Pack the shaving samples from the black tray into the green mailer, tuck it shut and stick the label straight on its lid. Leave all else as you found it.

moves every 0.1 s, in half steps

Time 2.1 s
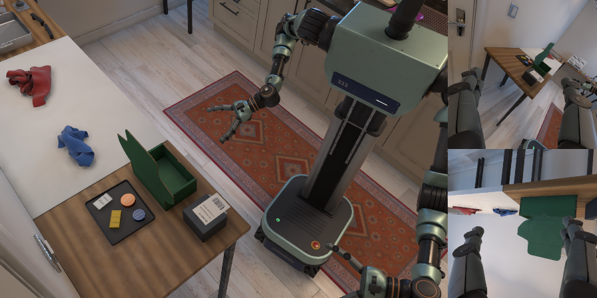C553 R508784500415545473537514408126t500425646i512574647m488574647e583732590 L581750341407522530519458589126t500575645i512426647m488426647e673740398

R501500504t500501500i500499500m500499500 L504500505t500499500i500501500m500501500
R499504504492504496500t500509500i500491500m500491500 L506500498t500491500i500509500m500509500
R499508498477510489500t500512500i500488500m500488500 Lt500488500i500512500m500512500
R499514490459522478500t500511500i500489500m500489500 Lt500489500i500511500m500511500
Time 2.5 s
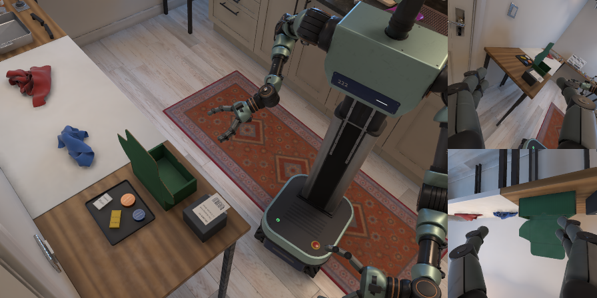C553 R507785499416547472532501405111t500435646i512563647m488563647e582732590 L581750341407522530518458589112t500565646i512436647m488436647e673740397

R497518484441532467500t500508499i500490499m500490499 Lt500492500i500511500m500511500
R497520478432538460500t500506500i500489500m500489500 Lt500493500i500511500m500511500
R496520476428542456500t500506500i500489500m500489500 Lt500494500i500511500m500511500
R499516477433542457500t500506500i500488500m500488500 Lt500494500i500511500m500511500
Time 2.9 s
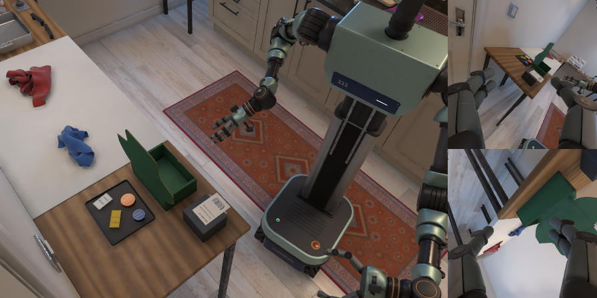C553 R507789494422555470502455411093t500442646i512552647m488552647e578735587 L581750341407522530518458589093t500557646i512447647m488447647e673740397

R501512478438538460500t500507500i500489500m500489500 Lt500494500i500511500m500511500
R503510476438540460500t500508500i500489500m500489500 Lt500493500i500511500m500511500
R502510474439544457500t500508500i500495500m500495500 Lt500492500i500511500m500511500
R503506472438546453500t500509500i500495500m500495500 Lt500491500i500512500m500512500
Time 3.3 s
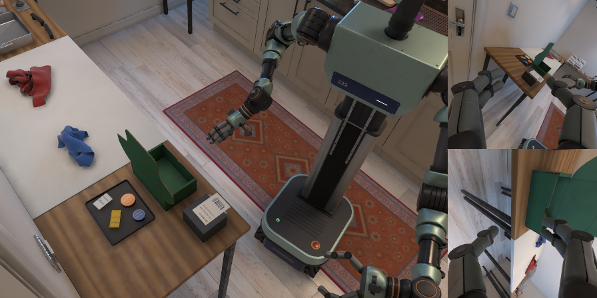C553 R507792486433565464453425453071t500452646i512540647m488540647e573737584 L581750341407522530518458589070t500548646i512462647m488462647e673740398

R504504473440546453500t500509500 Lt500491500i500512500m500512500
R504502473444546453500t500504500i500499500m500499500 Lt500491500i500512500m500512500
R506500473447546455500t500506499i500492499m500492499 Lt500491500i500511500m500511500
R506498475451546453500t500503500i500499500m500499500 Lt500489500i500506500m500506500
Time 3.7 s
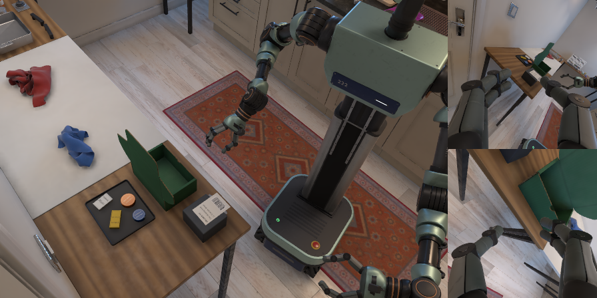C553 R508792479442570458424435498062t500459646i512537647m488537647e567737582 L581750341407522530518458589048t500539646i512474647m488474647e673740397

R508496472449548449500t500508499i500494499m500494499 Lt500488500i500504500m500504500
R508492472451550447500t500502500i500502500m500502500 Lt500487500
R509490472453550446500 Lt500496499i500505499m500505499
R507490477459542453500t500498500 Lt500489496i500510497m500510497
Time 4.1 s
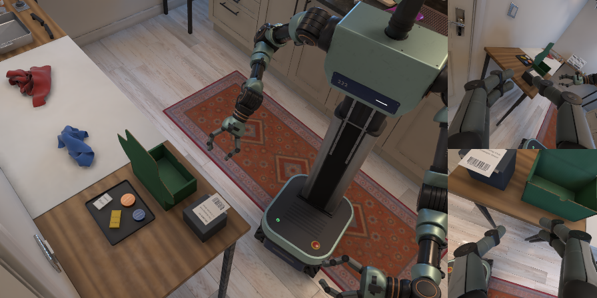C553 R511791470456574450415483550056t500463645i512536646m488536646e561737579 L581750341407522530518458589029t500526646i512479647m488479647e673740398

R506492485472532465500 Lt500497500i500500499m500500499
R503494497485518480500 Li500497501m500497501
R503496503
Lt500501500
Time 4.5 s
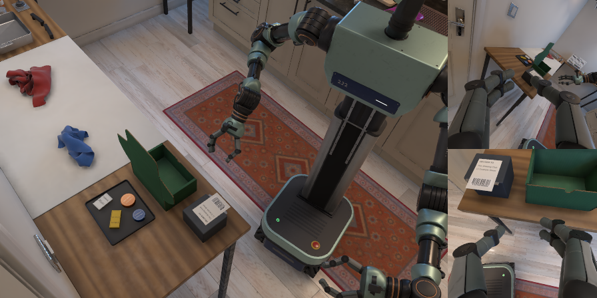C553 R511790468460575447420500560057t500462645i512536646m488536646e557736579 L581750341407522530518458589027t500523646i512479647m488479647e673740398

Li500499500m500499500
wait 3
R499500511 L506500504
hold
hold
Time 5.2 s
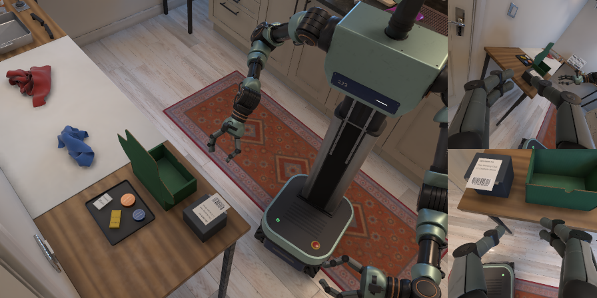C553 R512790468460575447420500560058t500462645i512536646m488536646e557736579 L581750341407522530518458589028t500523645i512478647m488478647e673740398

hold
R499494509500502500500 L505494503
R499480509e507508477 L505480503e474462485
R499464509e509492476 L503464503e474444485
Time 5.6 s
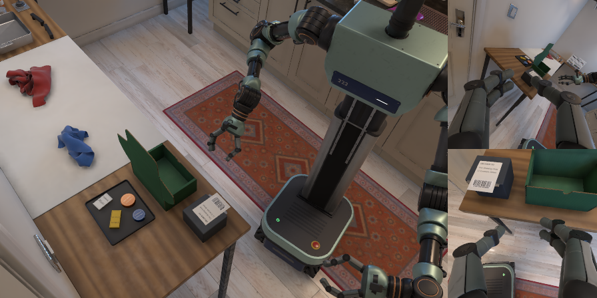C553 R511787468460575447420500561058t500462645i512536646m488536646e556734579 L581746341407522530518458589028t500523645i512478647m488478647e673739398

R499452511e505482477 L504452505e473434484
R499450511e501482478 L506452504e473438484
R499454509e505484477 L505454503e473438484
R499458509e511490475 L504460501e472438484
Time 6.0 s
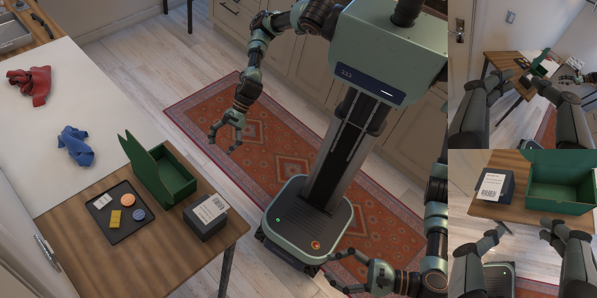C553 R511776469460575447420500561058t500462645i512536646m488536646e555723580 L581736341407522530518458589028t500523645i512478647m488478647e674730398

R499468509e520498472 L503468503e472438484
R499482509e526512470 L503482503e470448485
hold
hold
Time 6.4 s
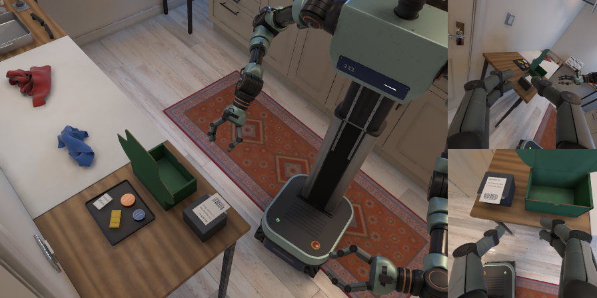C553 R511773469460575447421500561058t500462645i512536646m488536646e557719579 L581733341407522530518458589028t500523645i512478647m488478647e673724398

L505500503
hold
hold
B499498502
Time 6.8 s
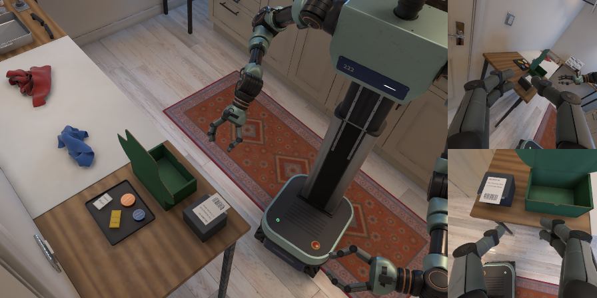C553 R511773469460575447420500561058t500462645i512536646m488536646e557719579 L581733341407522530518458589028t500523645i512478647m488478647e673724398

B497494506
B495490511
B492485516
B489480520
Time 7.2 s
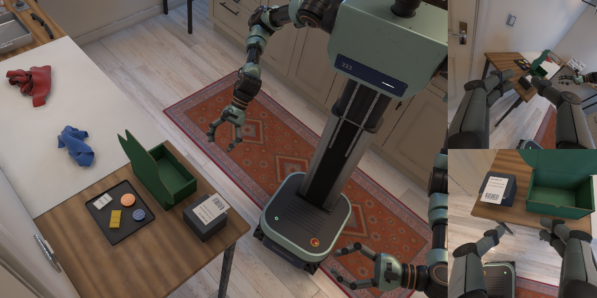C553 R511773468462575446418500558058t500462645i512536646m488536646e553719581 L585733343406522526515458589028t500523645i512478647m488478647e675724403

B487475525
B485471531
L503504497500498500500 B481466537
L508506493 B479463541
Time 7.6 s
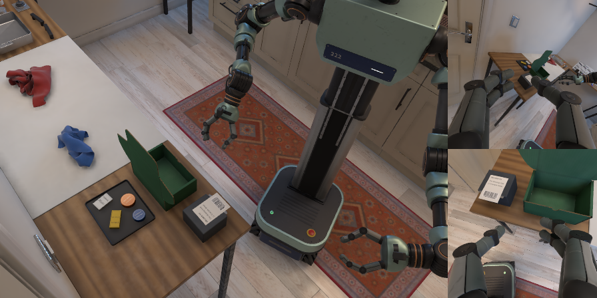C553 R506773471467575442413500550058t500462645i512536646m488536646e541720584 L593733353404523517506458591028t500523645i512478647m488478647e676723417

R509500495 L511504494 B478460542
L509504495 B478455545
R505502496 B478450549
B477447553
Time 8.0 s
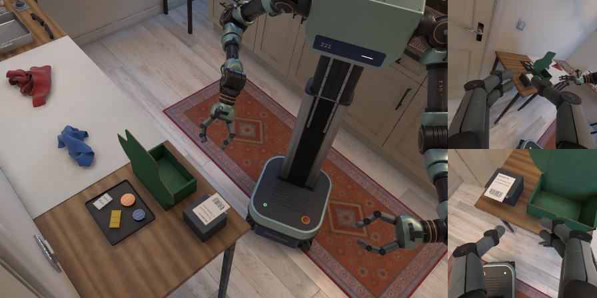C553 R504773469475575438407500537058t500462645i512536646m488536646e524723587 L606733366402522503493458590028t500523645i512478647m488478647e678723441

B475443556
B474441559
B473439561
B472438563
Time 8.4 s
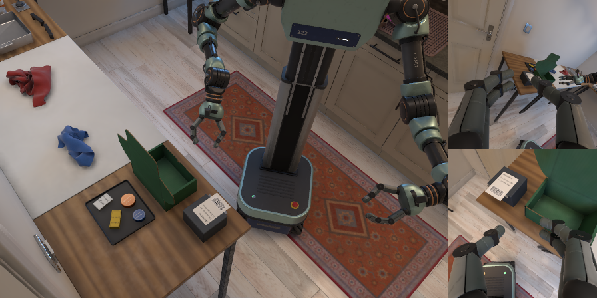C553 R497773469487575435402500519058t500462645i512536646m488536646e497724587 L616733385404522485476458588028t500523645i512478647m488478647e674722472

L506502500 B471437565
B470436566
B469434568
B469433568
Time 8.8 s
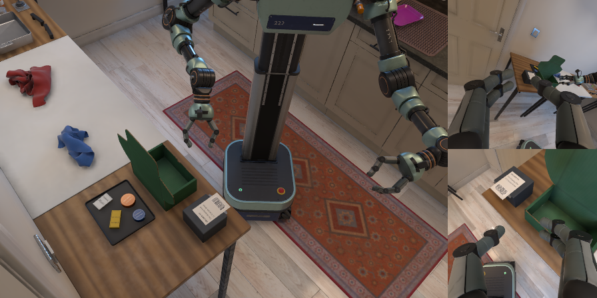C553 R492773467501575433400500499058t500462645i512536646m488536646e468724583 L625733409409522466459458581028t500523645i512478647m488478647e665722505

B469432569
B469433567
B469434567
B469433568
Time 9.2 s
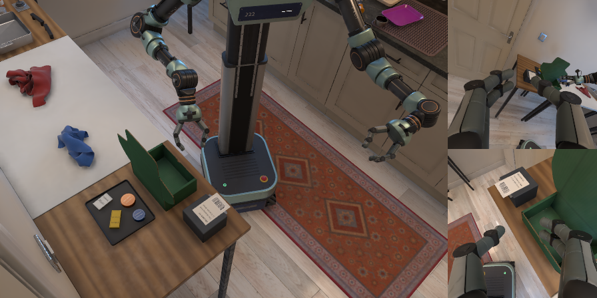C553 R485773465513574434402500481058t500462645i512536646m488536646e440725572 L627732433417522449445458572028t500523645i512478647m488478647e647721536

B471436566
B470435566
B471439562
B472440562
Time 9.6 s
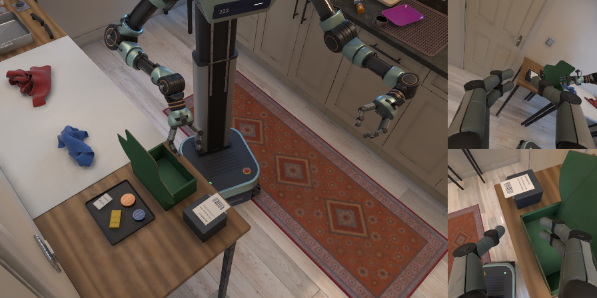C553 R481773459527575439408500460058t500462645i512536646m488536646e418727557 L628733459430522432430458558028t500523645i512478647m488478647e626720561

B473442560
B474445556
R501504504 B475448552
B477452548
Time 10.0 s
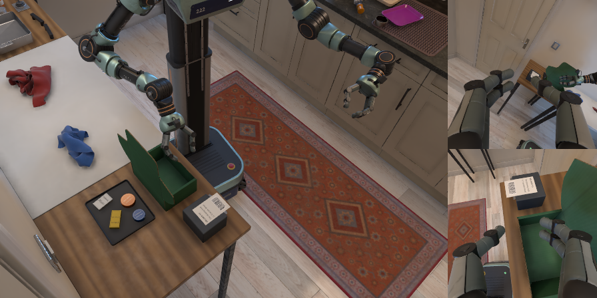C553 R477773456537575444416500445058t500462645i512536646m488536646e398727541 L621733480442522421422458546028t500523645i512478647m488478647e603720580

B478455547
B481461542
B482463539
B483468533
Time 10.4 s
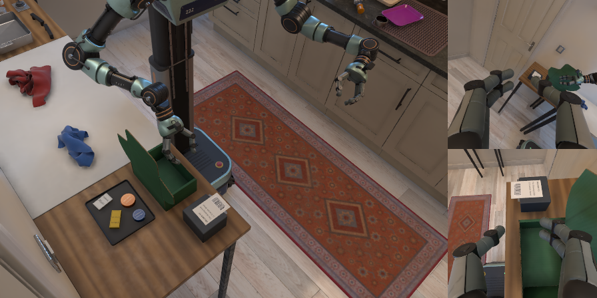C553 R478773454543575449424499435058t500462645i512536646m488536646e384725524 L618734496452522415417458536028t500523645i512478647m488478647e583721592

R485502494 B485472529
B488475525
B491480520
B493485515
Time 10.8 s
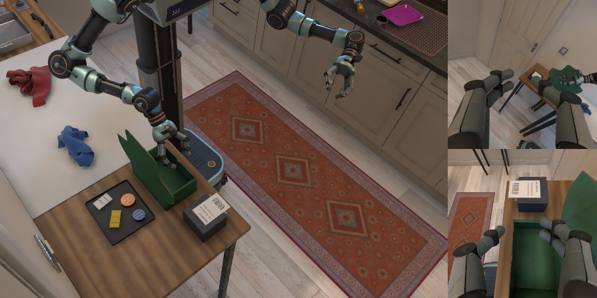C553 R475774449547575453429500430058t500462645i512536646m488536646e377724513 L611733501459523412414458529028t500523645i512478647m488478647e570721597

B495491510
B497495505
hold
hold
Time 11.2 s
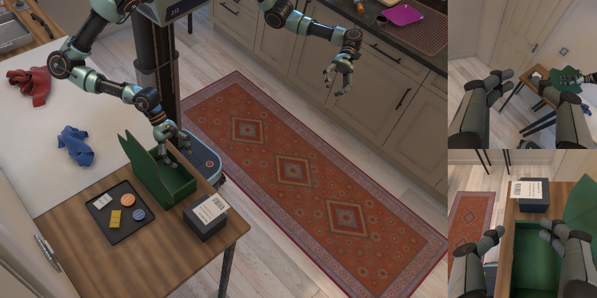C553 R475773450547575453430500429058t500462645i512536646m488536646e376724510 L611733504460522411414458528028t500523645i512478647m488478647e567721598

hold
hold
hold
hold
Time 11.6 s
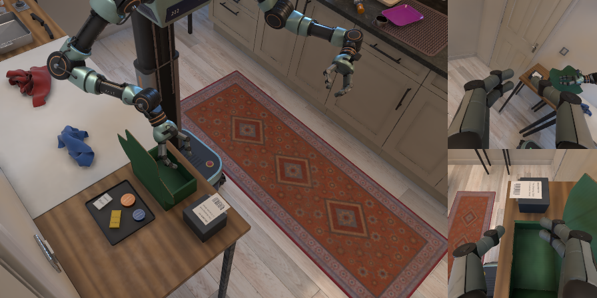C553 R476774449547575453430500429058t500462645i512536646m488536646e376724510 L611734503460522411414458528028t500523645i512478647m488478647e567721598

hold
R515486487494506506500
R533472466489512512500
R545458447487518519500
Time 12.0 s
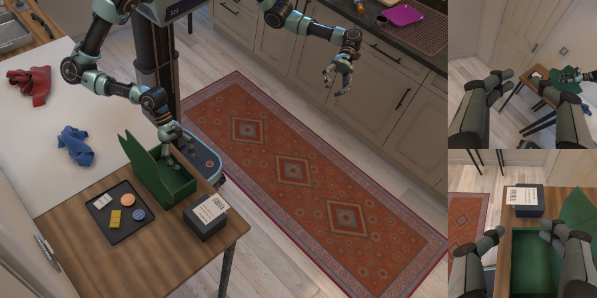C553 R479771446542575448427494432058t500462645i512537646m488537646e384732513 L611733503460522411414458528028t500523645i512478647m488478647e567721598

R547450434487522523500
R534448425490522527500
R517448418494522525500
R492452412501518523500
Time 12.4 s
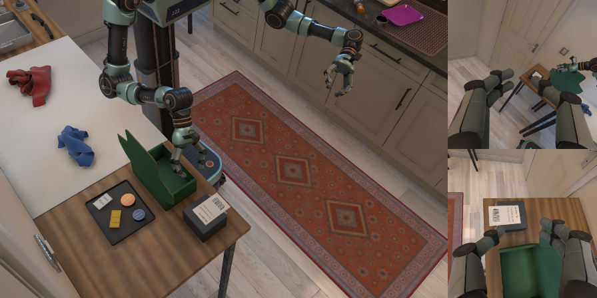C553 R486760429519576438420475445058t500462645i512537646m488537646e414743510 L612734503460522411414458528028t500523645i512478647m488478647e567721598

R468460410507514521500
R445472411512508517500
R434486421518500511500
R422498429522494508500
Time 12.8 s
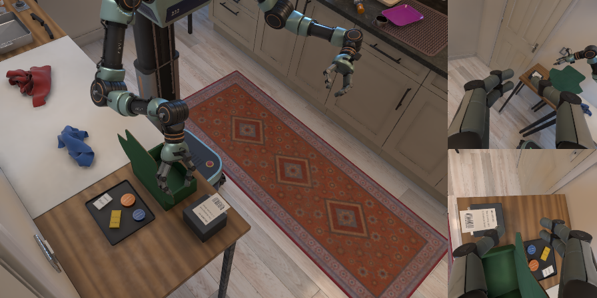C553 R474755408505584447421471446058t500462645i512537646m488537646e413733489 L611734503460522411414458528028t500523645i512478647m488478647e567721598

R414510438525490504500
R412524451526486502500
R413536462527480499500
R421550478527476499500
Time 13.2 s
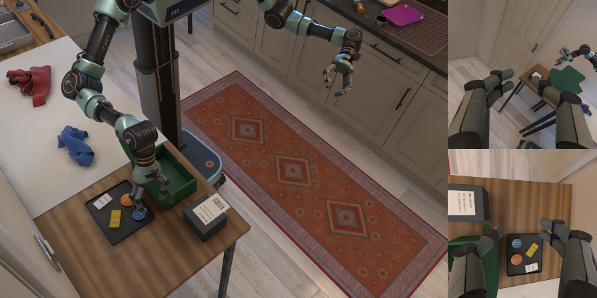C553 R455762398509593465429481432058t500462645i512537646m488537646e397717477 L611733503460522411414458528028t500523645i512478647m488478647e567721598

R430560492525474500500
R439574508522472501500
R451580523520472502500
R460586539518472504500
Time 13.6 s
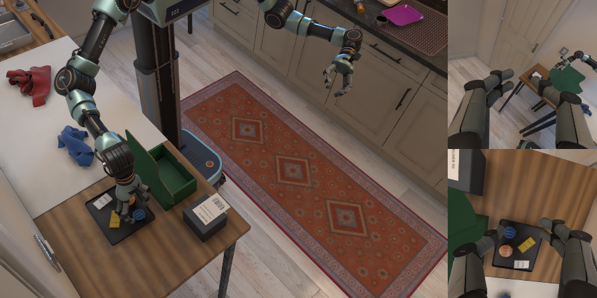C553 R443779400513598484445494416058t500462645i512537646m488537646e393714477 L611734503460522411414458528028t500523645i512478647m488478647e567721598

R470586550515474506500
R479584556510476505500
R486582558508480506500
R490574552508486506500
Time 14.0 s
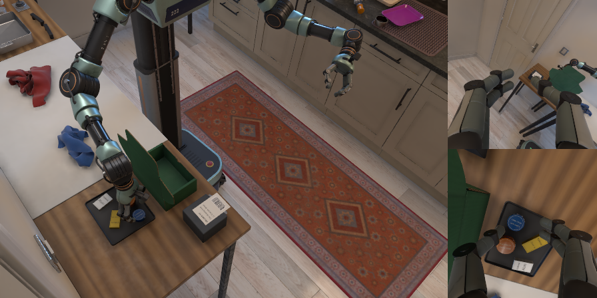C553 R439796411511599493459498409058t500462645i512537646m488537646e394720483 L611734503460522411414458528028t500523645i512478647m488478647e567721598

R496554537505492503500
R499530522
hold
hold
